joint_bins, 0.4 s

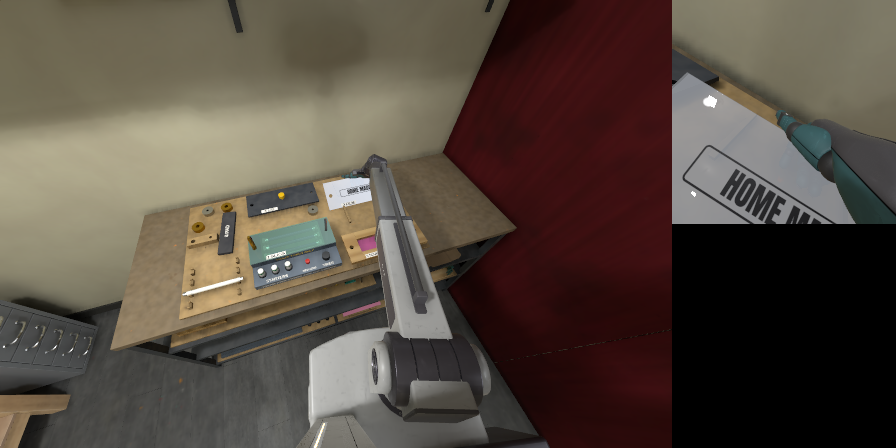R joints 6 79 275 24 -54 -25, 864 -6 846, -14 19 -97, 97 22 -10, 0, tips 64 96 79, 22 52 105, 6 32 80, -9 31 77, -33 55 107. Torso joints 686. Base. Camera 29 164 1658, 60 -6 -80, -9 -100 0

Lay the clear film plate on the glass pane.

128 128 128 128 128 128 0 128 128 128 128 128 128 128 126 118 129 127 118 128 128 128 128 128 128 128
